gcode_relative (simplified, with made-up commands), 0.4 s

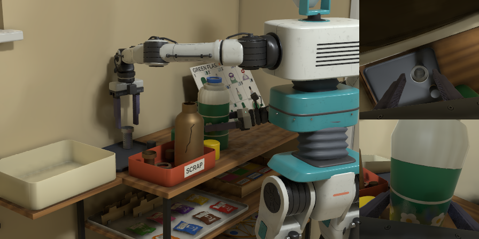R 470 174 93, 44 88 -18, 89 -45 0, 123. L 556 478 106, 0 0 -100, 31 -95 0, 72. Base. Camera -1477 1136 725, 88 -38 -27, -40 -92 0

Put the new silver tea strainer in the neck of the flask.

T1 G91 G1 X0.0 Y0.0 Z0.0 A0.0 B0.0 C0.0 S112.6
T2 G91 G1 X0.7 Y-1.1 Z-14.8
